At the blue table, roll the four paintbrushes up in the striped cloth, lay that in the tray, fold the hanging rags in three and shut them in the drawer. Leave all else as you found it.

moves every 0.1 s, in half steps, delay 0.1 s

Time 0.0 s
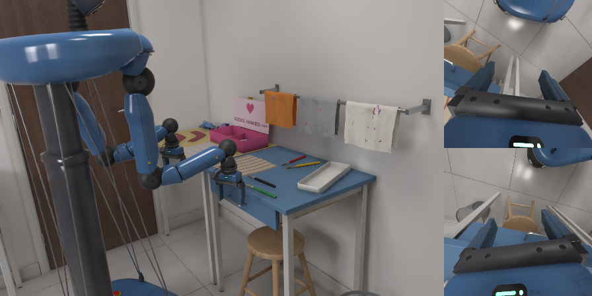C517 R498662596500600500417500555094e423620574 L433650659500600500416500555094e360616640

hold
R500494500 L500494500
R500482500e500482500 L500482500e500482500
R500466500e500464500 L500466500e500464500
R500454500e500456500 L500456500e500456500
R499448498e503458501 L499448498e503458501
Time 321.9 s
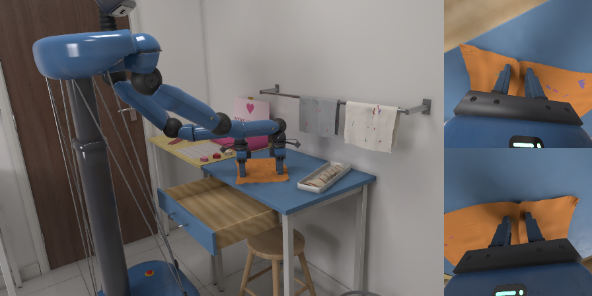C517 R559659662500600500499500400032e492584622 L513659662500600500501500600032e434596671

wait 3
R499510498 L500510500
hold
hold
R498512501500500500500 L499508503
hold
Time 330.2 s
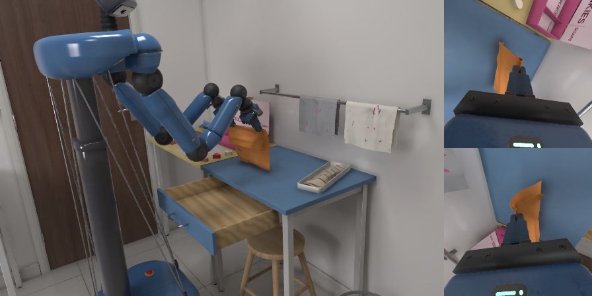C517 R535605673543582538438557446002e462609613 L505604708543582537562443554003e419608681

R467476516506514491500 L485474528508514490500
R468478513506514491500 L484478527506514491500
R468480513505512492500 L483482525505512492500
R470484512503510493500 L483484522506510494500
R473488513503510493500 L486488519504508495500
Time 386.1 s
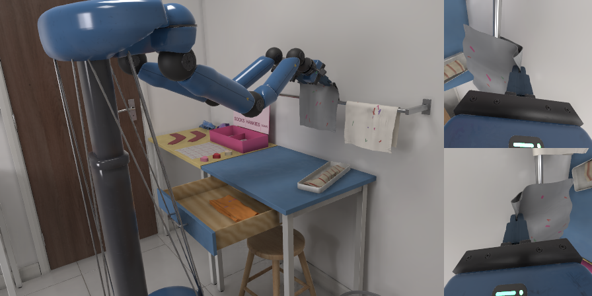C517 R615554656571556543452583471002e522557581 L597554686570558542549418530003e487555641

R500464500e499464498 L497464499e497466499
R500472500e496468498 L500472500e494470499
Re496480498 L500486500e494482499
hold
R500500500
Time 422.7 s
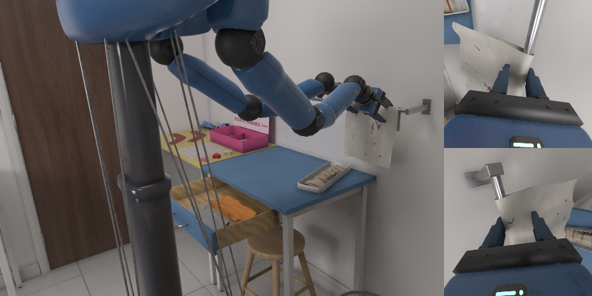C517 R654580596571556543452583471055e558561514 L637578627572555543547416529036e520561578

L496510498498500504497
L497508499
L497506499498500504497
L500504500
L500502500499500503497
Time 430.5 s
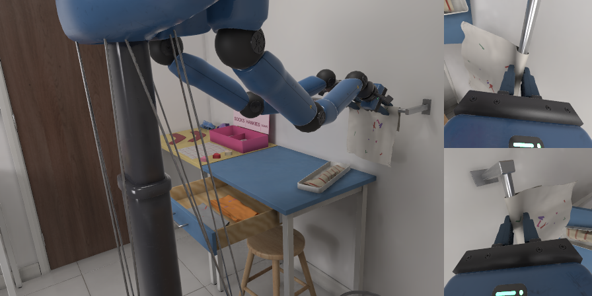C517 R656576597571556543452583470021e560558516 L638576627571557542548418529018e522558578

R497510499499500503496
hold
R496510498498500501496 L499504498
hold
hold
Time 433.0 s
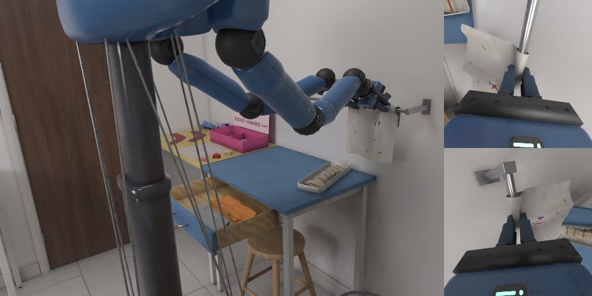C517 R653574595570557542451582470014e558561515 L637575627570557542549418530018e521559578

R496500498 L492494495
L492494495
R496498498500500500505 L491494494
R493498497 L491492494
R494496499500500500505 L491492494
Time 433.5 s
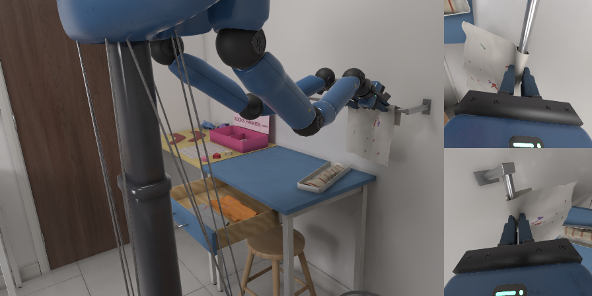C517 R653574595570557542451582470010e558561514 L637575626570557542549418530018e521560578

R496496498 L491492494
R495496496 L489492493
L489490493
R496494498 L491492494
L496496498500500500496
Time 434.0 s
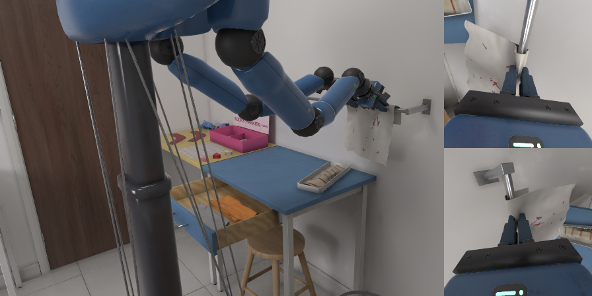C517 R652574595570557542451582470009e557561514 L635573625570557542549418530013e520560577

hold
L500500500
L499498498500500500497
L496496498
L496494498500500500497
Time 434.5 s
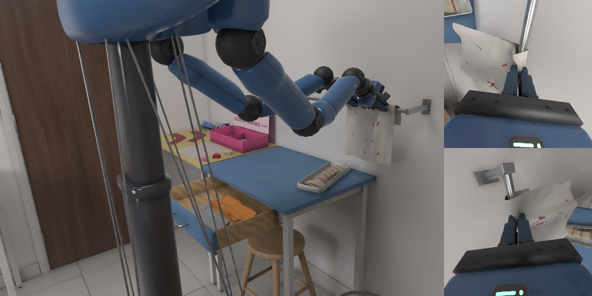C517 R652574595570557542451582470009e558561514 L635573625570557542549418530010e520561577

L496496498
hold
hold
hold
hold
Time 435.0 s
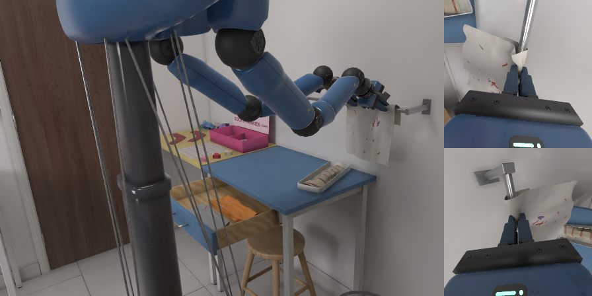C517 R652574595570557542451582470009e557561514 L634573625570558542549418530010e520561577

hold
hold
hold
hold
hold
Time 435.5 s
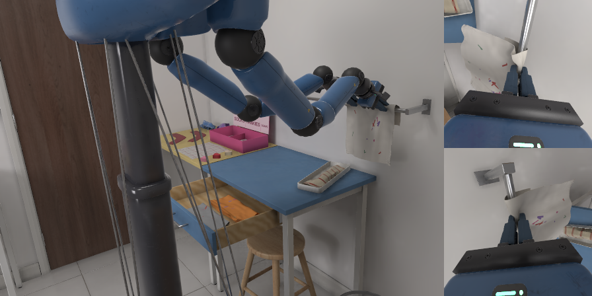C517 R652573595570557542451582470009e557561514 L634573625570558542549418530010e520561577

hold
hold
hold
hold
hold
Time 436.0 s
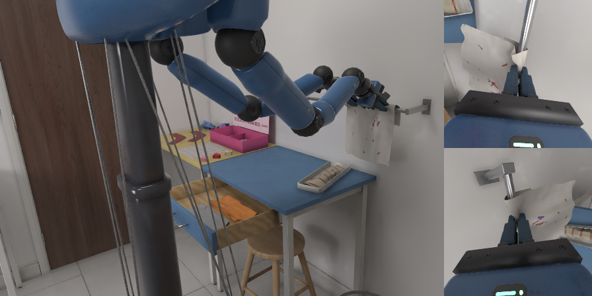C517 R652574595570557542451582470009e557561514 L634573625570558542549418530010e520561577

hold
hold
hold
hold
hold
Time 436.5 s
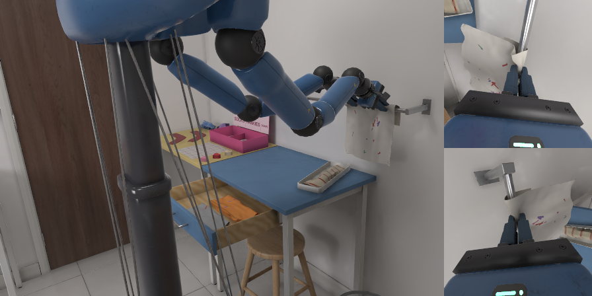C517 R652574595570557542451582470009e557561514 L634573625570558542549418530010e520561577

hold
hold
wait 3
R497488499 L496488498
R496476498 L493478497
R493470497 L492474495
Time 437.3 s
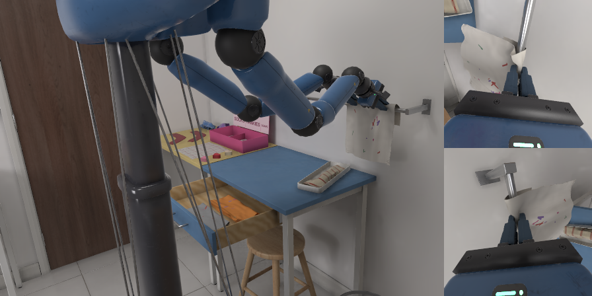C517 R652571595570557542451582470009e558561515 L634571625570558542549418530010e520561577

R493468497 L492472495
R493464497501500502500 L492468495
R492462495 L494462494501500502500
R494458494498500501500 L492458495499500503500
R492456495498500504500 L492454495498500504500
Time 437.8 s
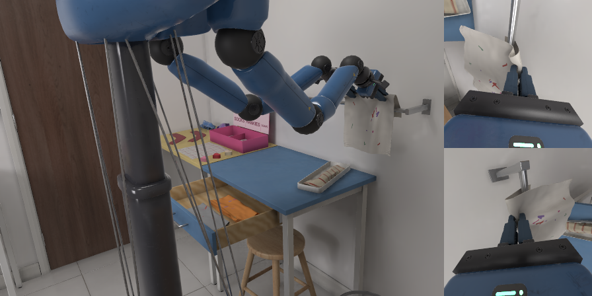C517 R650561594570558542450581470009e559559516 L632561623570558542550419530010e521560577

R490456495498500504500 L491456496
R489460493 L490460495499500503500
R489466493499500503500 L489466493
R487470491499500503500 L487470491498500501500
R485474491498500501500 L485474491497500502500
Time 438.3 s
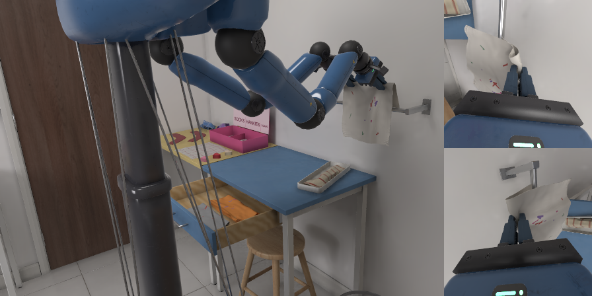C517 R647552592568560542448580469009e560557517 L629552622568560542552420531010e523557578

R486476492498500501500 L485476491
R491486496 L491486496
R496494498 L497496499501500502500
hold
hold
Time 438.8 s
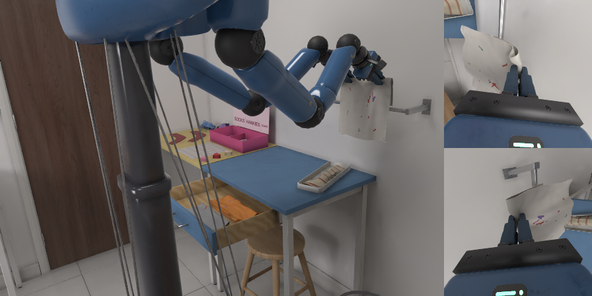C517 R645548590567561541447579468009e560556518 L627548620567561541553421532010e524556577

R500500500
B499503500
B498509500
B496517499
B494524499
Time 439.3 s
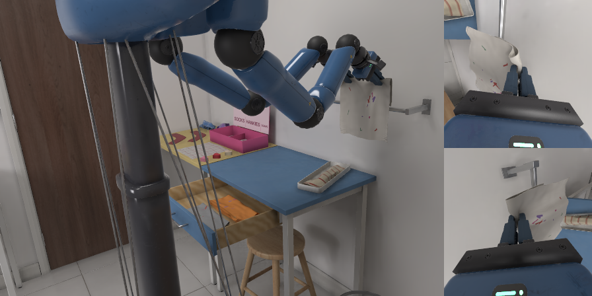C517 R643548592567561541447579469009e557556521 L625548622567562541553421531010e521556580

B493530500
B492536500
L495498503 B490541500
B489545499
B489549499
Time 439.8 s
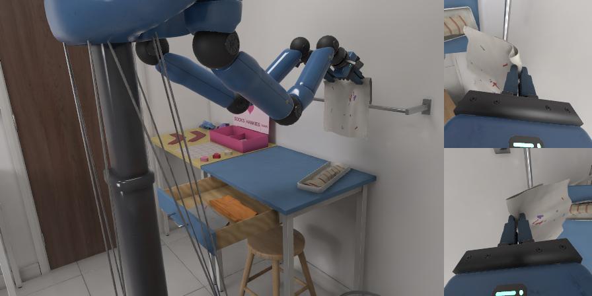C517 R628548608568561541447579468009e542556536 L609548638567562541553421531010e506556595

B488551499
B487553499
B487555499
B487555500
B487554500
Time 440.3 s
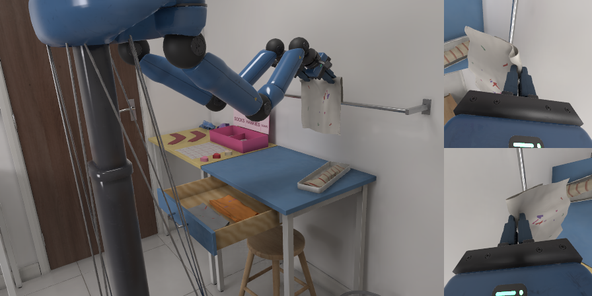C517 R606548630568561541447579469009e520556558 L588548660568562541553421531010e485556617

B488552499
B489550499
B489546499
B490542500
B491537500
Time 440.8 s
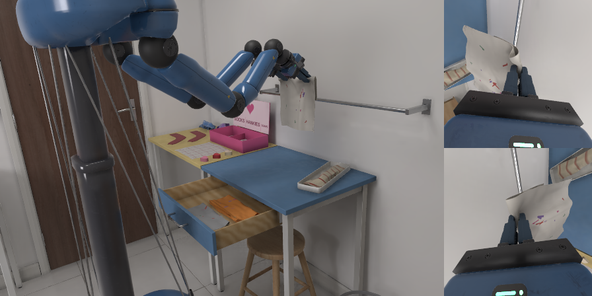C517 R587548650568561540447579469009e501556577 L569548680568562540553421531010e465556637

B492531500
B494525499
B496519499
B497512500
hold
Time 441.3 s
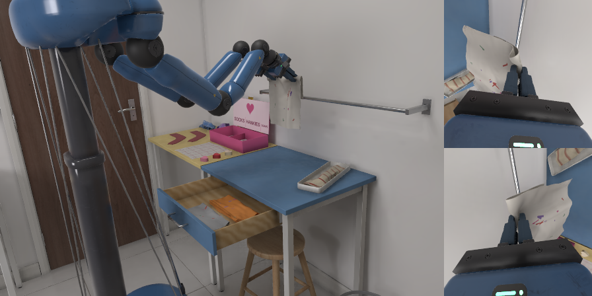C517 R577548659568561540447579469009e492556587 L559548689568561540553421531010e456556646

hold
hold
hold
hold
hold
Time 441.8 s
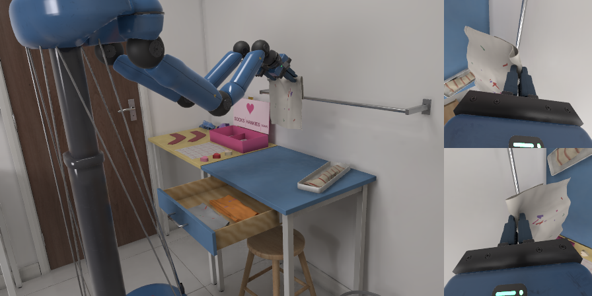C517 R578548658568561540447579469009e492556586 L560548688568562540553421531010e456556646

hold
hold
hold
hold
hold
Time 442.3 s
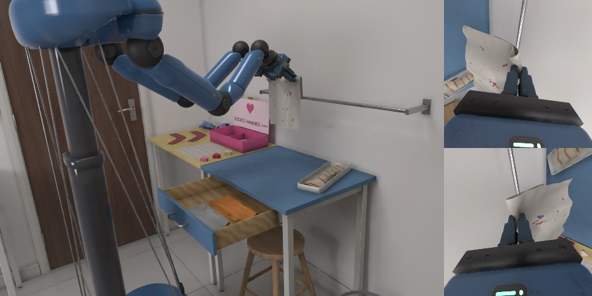C517 R578548658568561540447579469009e492556587 L560548688568562540553421531010e456556646

hold
hold
hold
hold
hold
hold
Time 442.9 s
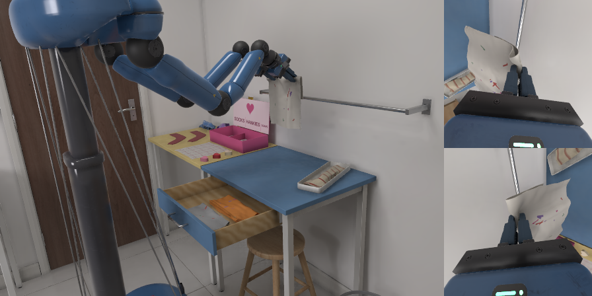C517 R578548659568561540447579469009e492556587 L560548689568562540553421531010e456556646

hold
hold
hold
R491504496498500501500 L491504496498500501500
R481510493498498504500 L481512493498498504500
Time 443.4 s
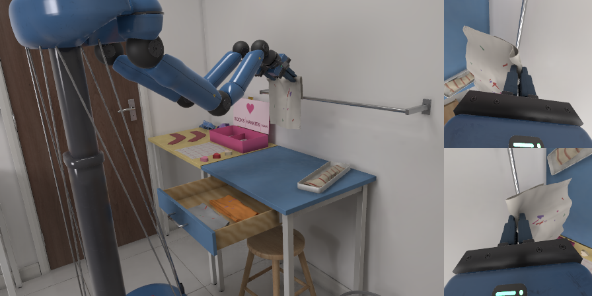C517 R577548658568562540447579468009e491556587 L559548688567562540553422531010e456557646

R475516490497498507500 L472516489496498505500
R469520484495500508500 L468520483494498506500
R460524478494500509500 L460524478494500509500
R452528473493500511500 L452530473495500510500
R444534467491500513500 L445534469494500513500
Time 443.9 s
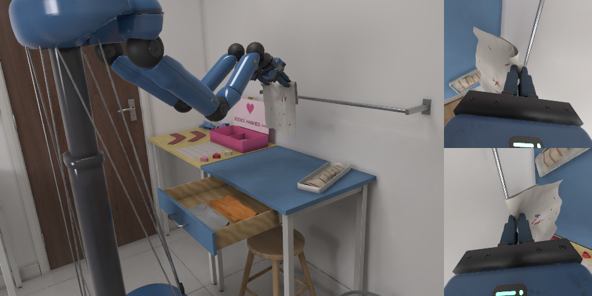C517 R567554653562569538441573464009e487562584 L549555683563568538558427536010e451563644

R436538462491500513500 L436538462492500514500
R433540462492500514500 L434538459491500515500
R433540462492500514500 L434540459492500514500
R436538462491500513500 L436540462493500511500
R436538462493500511500 L437540464493500511500
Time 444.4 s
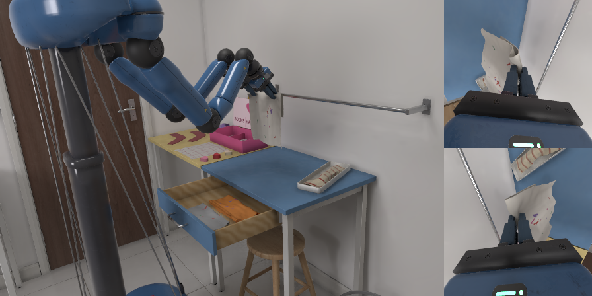C517 R551564643554577533434563460009e481570579 L533564673554577533566437540010e444571640

R437538464495500510500 L437538464493500511500
R436538462495500510500 L436538462495500510500
R436538462494500509500 L436536462495500508500
R436538462494500509500 L436536462495500508500
R439538463494500509500 L437538464495500510500
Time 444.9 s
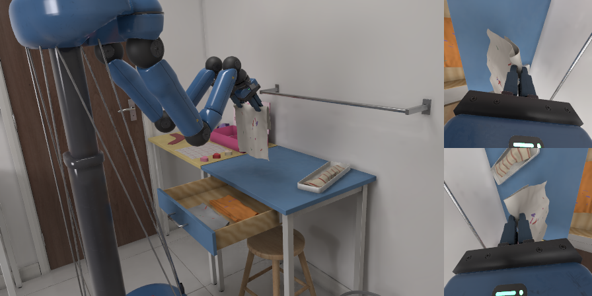C517 R532576631546584528428554456009e469581569 L514576661547584528572446544010e429582634

R440536465495500508500 L441538466495500510500
R442536468496500509500 L444536467495500508500
R445536469495500510500 L444536467495500508500
R446536468494500509500 L446536468494500509500
R446534468495500508500 L447534469494500509500
